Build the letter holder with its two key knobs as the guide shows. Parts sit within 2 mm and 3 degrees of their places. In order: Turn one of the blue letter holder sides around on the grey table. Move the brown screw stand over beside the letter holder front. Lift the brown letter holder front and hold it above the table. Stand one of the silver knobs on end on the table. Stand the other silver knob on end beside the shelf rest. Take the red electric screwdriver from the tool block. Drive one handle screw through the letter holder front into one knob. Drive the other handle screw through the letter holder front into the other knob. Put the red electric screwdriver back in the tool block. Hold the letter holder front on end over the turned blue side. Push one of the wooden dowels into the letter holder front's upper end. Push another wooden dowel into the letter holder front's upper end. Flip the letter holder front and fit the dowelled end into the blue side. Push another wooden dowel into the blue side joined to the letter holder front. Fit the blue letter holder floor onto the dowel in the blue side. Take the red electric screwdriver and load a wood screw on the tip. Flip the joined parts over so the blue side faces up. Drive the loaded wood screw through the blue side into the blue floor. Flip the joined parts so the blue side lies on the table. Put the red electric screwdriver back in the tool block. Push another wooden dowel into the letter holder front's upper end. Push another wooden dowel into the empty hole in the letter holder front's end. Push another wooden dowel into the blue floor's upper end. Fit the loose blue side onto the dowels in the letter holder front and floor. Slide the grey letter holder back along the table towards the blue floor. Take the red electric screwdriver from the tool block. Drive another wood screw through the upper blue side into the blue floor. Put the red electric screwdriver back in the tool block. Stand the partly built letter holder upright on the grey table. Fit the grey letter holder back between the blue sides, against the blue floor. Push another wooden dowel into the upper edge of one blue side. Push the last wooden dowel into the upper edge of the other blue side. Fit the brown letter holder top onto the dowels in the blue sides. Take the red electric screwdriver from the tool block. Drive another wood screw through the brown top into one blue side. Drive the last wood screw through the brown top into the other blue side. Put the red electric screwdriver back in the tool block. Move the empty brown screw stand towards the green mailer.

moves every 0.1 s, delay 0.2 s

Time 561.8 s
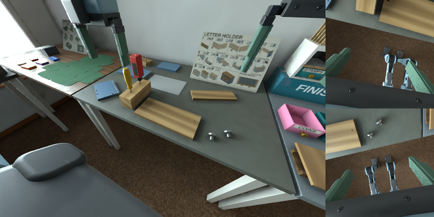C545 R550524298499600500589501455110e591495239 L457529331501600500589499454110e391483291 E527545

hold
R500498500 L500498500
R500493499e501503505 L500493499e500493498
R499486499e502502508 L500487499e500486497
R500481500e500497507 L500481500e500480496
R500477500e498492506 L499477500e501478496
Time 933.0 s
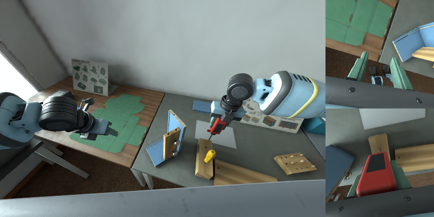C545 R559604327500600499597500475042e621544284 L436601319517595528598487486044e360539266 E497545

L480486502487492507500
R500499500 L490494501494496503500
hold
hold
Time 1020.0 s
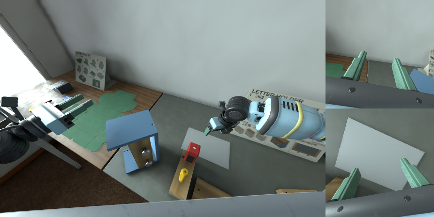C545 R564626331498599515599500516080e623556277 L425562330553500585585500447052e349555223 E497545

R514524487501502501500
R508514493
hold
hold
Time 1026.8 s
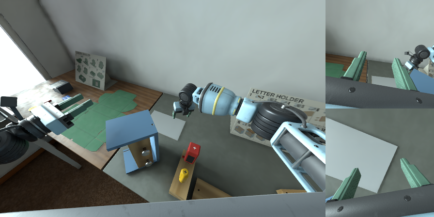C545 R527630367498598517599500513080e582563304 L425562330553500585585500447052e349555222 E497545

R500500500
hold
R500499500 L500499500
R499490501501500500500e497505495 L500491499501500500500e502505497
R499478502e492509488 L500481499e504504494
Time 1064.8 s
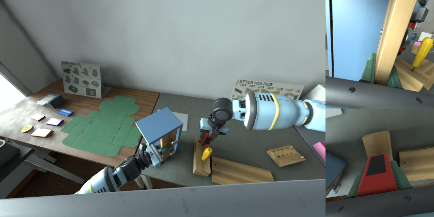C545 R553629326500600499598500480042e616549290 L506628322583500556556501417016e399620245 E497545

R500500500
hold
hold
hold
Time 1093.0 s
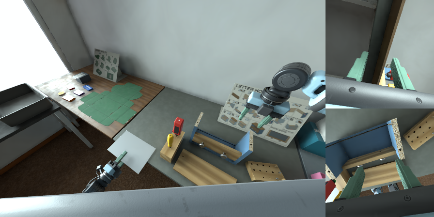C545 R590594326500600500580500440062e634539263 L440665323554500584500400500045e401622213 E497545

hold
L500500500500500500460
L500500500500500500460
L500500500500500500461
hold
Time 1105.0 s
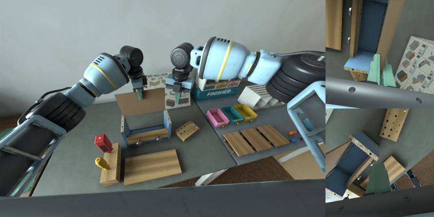C545 R514589354500600500592500461000e577532311 L465593368504600500479501598002e420557306 E497545

hold
L500501500500499502500
L501501500
L501502500499500502500
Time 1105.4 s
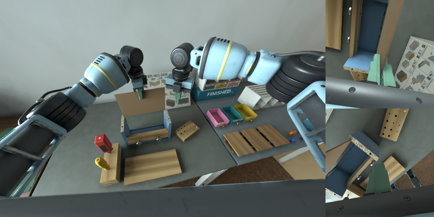C545 R514589354500600500592500461000e577532311 L466593368504600500478501598002e421557306 E497545

hold
hold
hold
hold
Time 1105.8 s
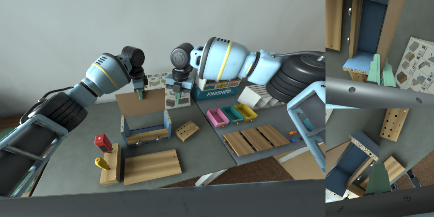C545 R514589354500600500592500461000e576532311 L466593368502600499478501598002e422557306 E497545

hold
hold
L499499499
hold
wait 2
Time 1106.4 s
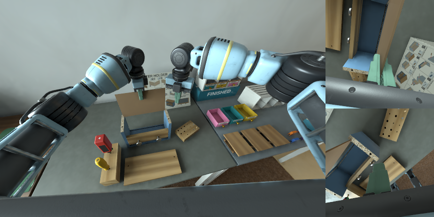C545 R514589354500600500592500461000e577532311 L466593368503600500478501598002e421557306 E497545

L500501499
L500503499
L501505499499500501500
L501506498
L501505498499500501500
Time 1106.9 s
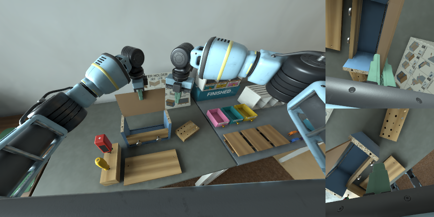C545 R514589354500600500592500461000e577532311 L466594368503600500478501598002e421557306 E497545

L501503498499500501500
hold
hold
L500507499
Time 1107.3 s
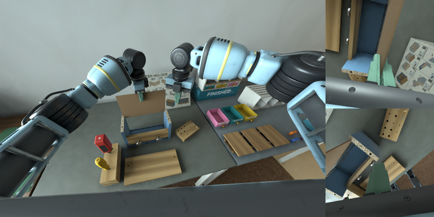C545 R514589354500600500592500461000e577532311 L466596367501600500478500598002e422558306 E497545

L500516500498500500500
L500524500
L500529499498500500500
L500532499
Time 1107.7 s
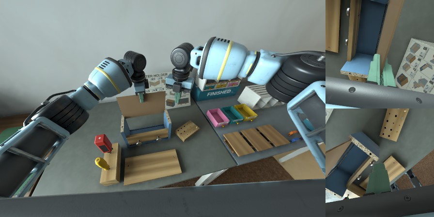C545 R514589354500600500592500461000e577532311 L466599368501600500478500598002e422560306 E497545

L500532498e500513497
L500532498e500512497
L500533499e502513496
L501533499e506514495
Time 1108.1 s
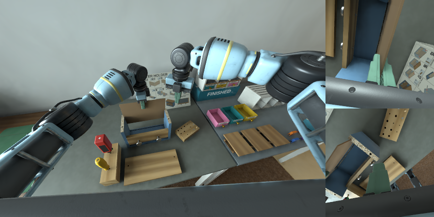C545 R514588354500600500592500461000e577532311 L466612368501600499478501598002e422566305 E497545

L501531499e506513495
L501526499e505510497
L501521499e505508497
L501515499e504505498
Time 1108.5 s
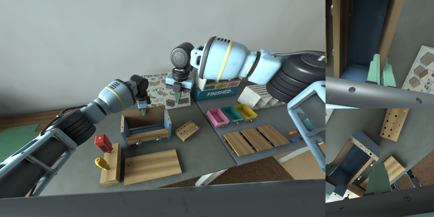C545 R514588354500600500592500461000e577532311 L466627368501600499478501598002e424573303 E497545

L501510499e503502498
Le503501499
hold
hold
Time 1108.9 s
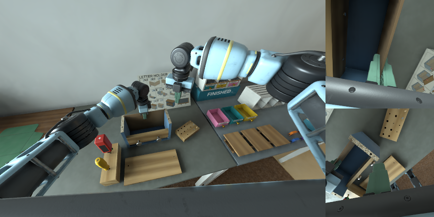C545 R514588354500600500592500461000e577532311 L466633368501600499478501598002e425574303 E497545

hold
L500502499
L499501499500500500528
hold
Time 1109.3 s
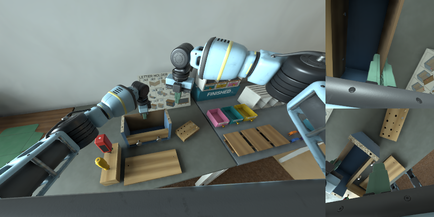C545 R514589354500600500592499461000e577532311 L466633368501600499478501598002e425574303 E497545

hold
L500498500
hold
hold
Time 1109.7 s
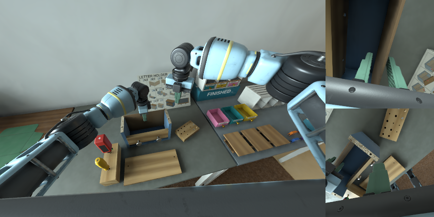C545 R514588354500600500592500461000e577532311 L466633367501600499478501598030e424574302 E497545

hold
L499487500
L499474500
L498465503502501501500
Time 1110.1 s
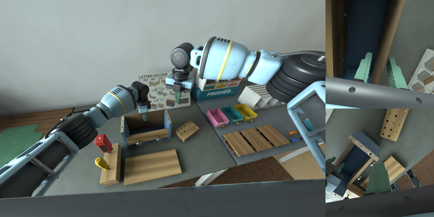C545 R514588354500600500592500461000e577532311 L466631367501600499478501598030e424574302 E497545

L497465507504503502500
L493466522513509504500
L490470535521515506500
R500500500 L488472542524517508500e487484502
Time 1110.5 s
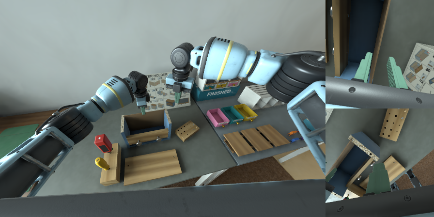C545 R514588354500600500592500461000e577532311 L464616372498600509485491598030e421567304 E497545

L488471543525518508500e486485501
L491469540525518509500e486489499
L493467537525519510500e486491498
L496466533524519512500e486491498
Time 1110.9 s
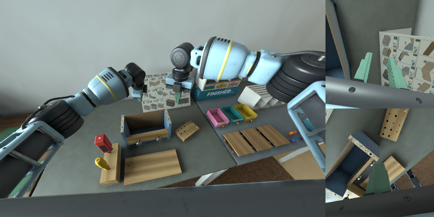C545 R514588354500600500592500461000e577532311 L460604388494591541509460591030e417563305 E497545

L498463530524519513500e486490498
L500462525523519514500e486491498
L502460522522519514500e486490497
L504461517521519515500
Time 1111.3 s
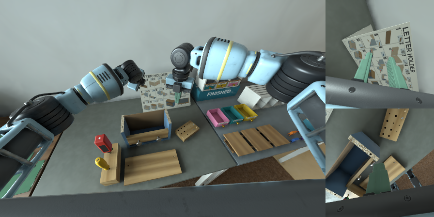C545 R514589354500600500592500461000e577532311 L458589402495569572542436564030e411558304 E497545

L506461514521519516500
L508463510520518517500
L510463506520518518500e488490497
L512465501520518519500e487489496
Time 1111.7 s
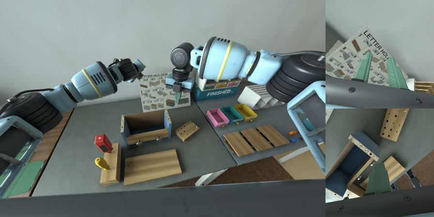C545 R514588354500600500592500461000e577532311 L460572409506543590571435526030e405554303 E497545

L514467498520518519500e488490496
L515469494519518519500
L515472491518517520500
L516475489519517521500
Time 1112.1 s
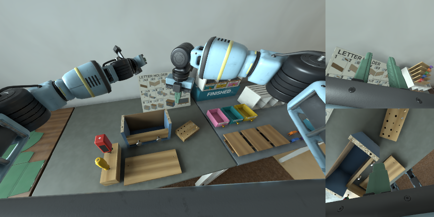C545 R514588354500600500592500461000e577532311 L467555408525516596590461483030e399549301 E497545

L517479486519517521500
L517482482518517521500
L517485480518516521500
L517489478518516521500
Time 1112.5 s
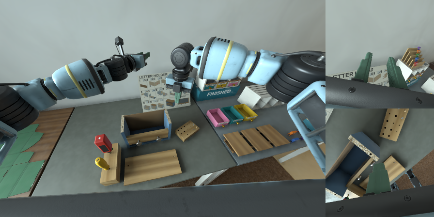C545 R514588354500600500592500461000e577532311 L474545402546501589589499454030e394546299 E497545

L516493476518516521500
L515496474518516522500
L513500473517516522500
L511503471517517522500
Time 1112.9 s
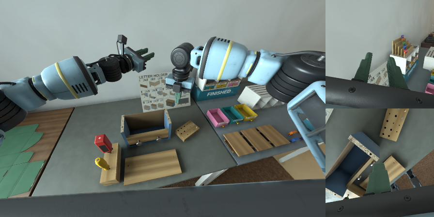C545 R514588354500600500592500461000e577532311 L481542392566497575569541441030e390544296 E497545

L509507470517517522500
L508511469517517522500
L505513469517517522500
L502517468517517522500
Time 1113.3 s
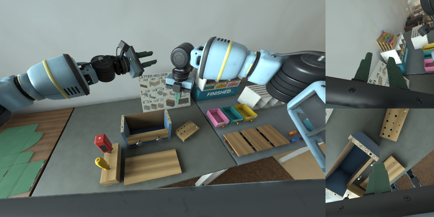C545 R514588354500600500592500461000e577532311 L485545379582505556535574443030e385541294 E497545

L499520468516517522500
L496522469516517522500e491497493
L492524469515518522500e491497492
L489527469515518523500e491495492
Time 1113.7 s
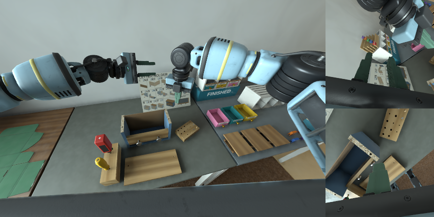C545 R514588354500600500592500461000e577532311 L485553365590522538494592461030e381539290 E497545

L485527470515518523500
L482530470514519523500
L478528471513520522500
L474529472512520522500
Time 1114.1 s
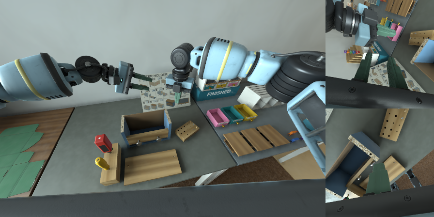C545 R514589354500600500592499461000e577532311 L480564353587544523459590485030e378537287 E497545

L470529474511520523500
L466529475511520523500
L463528476510521523500
L459527477509521524500e493489490
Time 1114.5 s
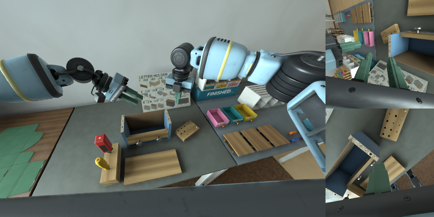C545 R514589354500600500592500461000e577532311 L468576341573568509431571517030e374535283 E497545

L456523478508521524500
L453520479507521524500
L450519480505521525500
L448516482504521525500
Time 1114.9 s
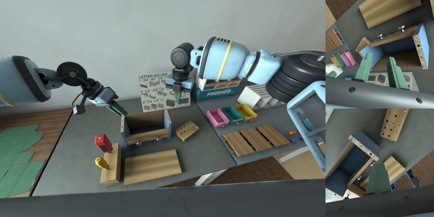C545 R514589354500600500592500461000e577532311 L450587331546589501422540549030e370531278 E497545

L448513484504520524500e493492488
L455511486503517521500e493494489
L466508489502513516500e495496492
L481505494501507509500
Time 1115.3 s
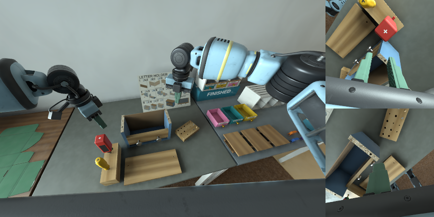C545 R514589354500600500592500461000e577532311 L427594324511599499432508573030e366529273 E497545

hold
hold
hold
hold
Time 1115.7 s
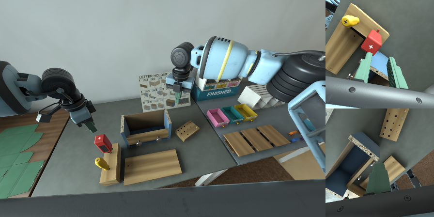C545 R514588354500600500592500461000e577531311 L420595321500600500438500579030e364527270 E497545

hold
hold
L501500501
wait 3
B500500504
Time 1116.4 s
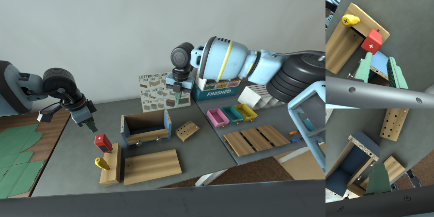C545 R514588354500600500592500461000e577532311 L421595322500600500438500579030e365527270 E497545

B498498516
B496496532
B495494547
B494492558
B493491566
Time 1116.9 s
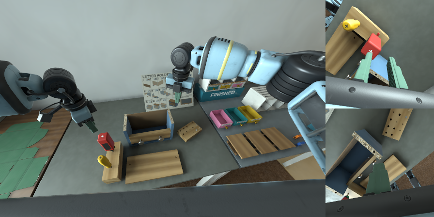C545 R514588354500600500592499461000e575531312 L421595322500600500438500579030e364527267 E497545

B493491568
B493492566
B494493559
B495494548
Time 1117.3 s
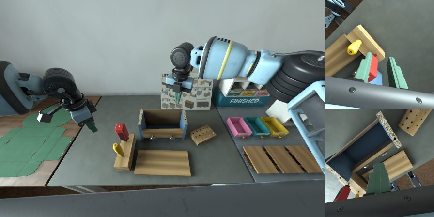C545 R514588354500600500592499461000e577531311 L421595322500600500438500579030e365527270 E497545

B497495534
B498498518
hold
hold
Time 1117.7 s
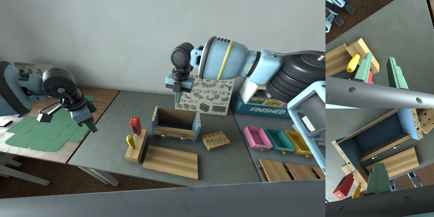C545 R514588354501600500592499461000e577532311 L421595322500600500438500579030e365527271 E497545

hold
hold
hold
hold
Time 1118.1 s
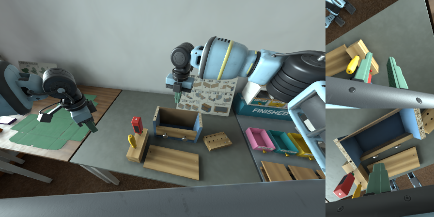C545 R514588354500600500592499461000e577531311 L421595322500600500438500579030e365527270 E497545

hold
R512509500
R525518500
R537526500
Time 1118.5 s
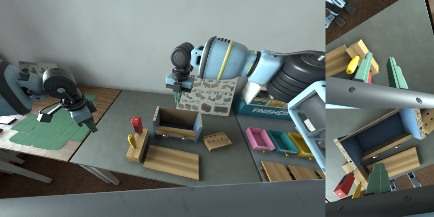C545 R514588354500600500592500461000e577531311 L421595322500600500438500579030e365527270 E497545

R541529499500500500510
R544532499500500500508e534514488
R543532499500500500516e531512487
R544531499e530513485
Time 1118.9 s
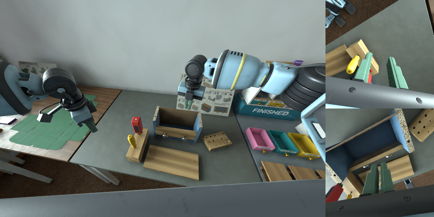C545 R530600354500600500592499461008e588537308 L421595322500600500438500579030e365527270 E497545

R545530499e529513484
R547527499e528512483
R548524499e527511482
R550518499e526507480
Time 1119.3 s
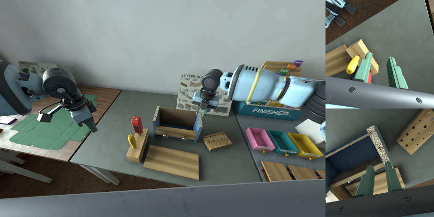C545 R550614353500600500592500461022e602543301 L421595322500600500438500579030e365527270 E497545

R551515499e525506479
R551515499e522506480
R549521499500500500500e519508482
R544528499e513511486
